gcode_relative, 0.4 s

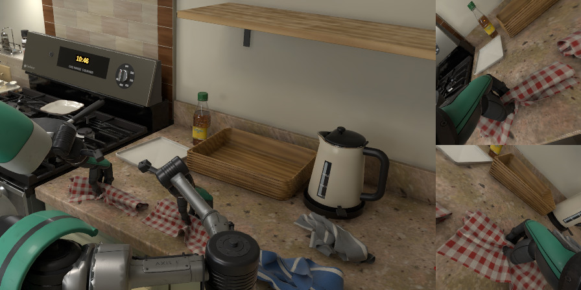R 542 -144 931, -1 3 -100, 100 0 -1, 0, tips 16 41 123, 21 57 125, 4 56 124, -13 53 122, -28 55 109. L 507 148 934, -1 -3 -100, -100 -6 1, 8, tips 16 -37 123, 21 -59 125, 4 -61 124, -13 -57 121, -27 -58 110. Base. Camera -308 -752 1638, 77 48 -42, 54 -84 4

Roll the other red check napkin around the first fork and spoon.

T1 G91 G1 X1.6 Y-0.4 Z15.0 A0.0 B0.0 C0.0 S0.0
T2 G91 G1 X1.4 Y0.4 Z15.1 A0.0 B0.0 C0.0 S0.0
